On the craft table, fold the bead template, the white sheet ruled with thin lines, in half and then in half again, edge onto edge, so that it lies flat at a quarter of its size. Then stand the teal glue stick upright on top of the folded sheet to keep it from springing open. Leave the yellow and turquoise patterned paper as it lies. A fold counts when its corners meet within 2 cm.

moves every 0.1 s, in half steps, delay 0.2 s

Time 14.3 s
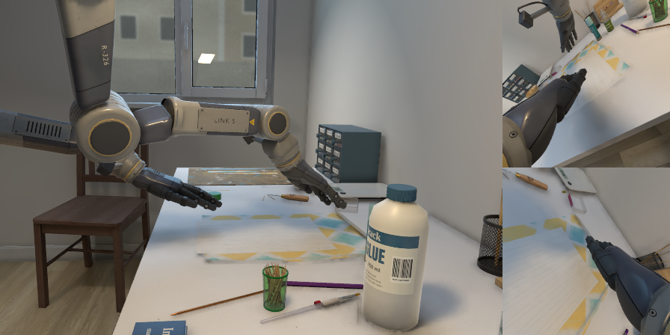C511 R527569456497600498584504555028t555604575i527641600m505653602r483645598l461622587e443516398 L457576457522597502403522489028t555396575i526359601m504347602r482356598l460377586e351520424

hold
R498504501 L502502499
R498518501 L509510502
R498534501 L518520503
R498548501 L528532503
R499552502 L534538503
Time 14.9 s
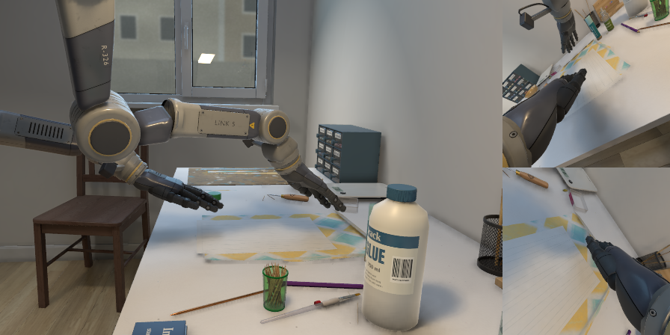C511 R527572456497600498584504555028t555604575i527641600m505653602r483645598l461621588e443516398 L459577458522597502403522489028t555396575i526359600m504347602r482356598l460375583e352520425

R498544501 L531538506
R498536501 L524536504
R498530499 L513532501
R498522499 L506528498
R498512499 L502526499
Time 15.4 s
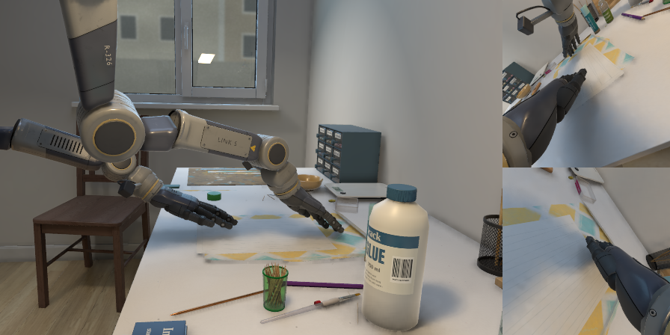C511 R527585456497600498584504555028t555604575i527641600m505653602r483645598l461621588e445516399 L467588459522598502403522489028t555396575i526359600m504347602r482356598l460375583e359521434

L498522499
Ri500503496m500498503 L498510501
Ri500501498m499498504 Li500500499m501500500
Ri500502497 Li500499498
Ri500502496m499496505 Li500499498m501501501
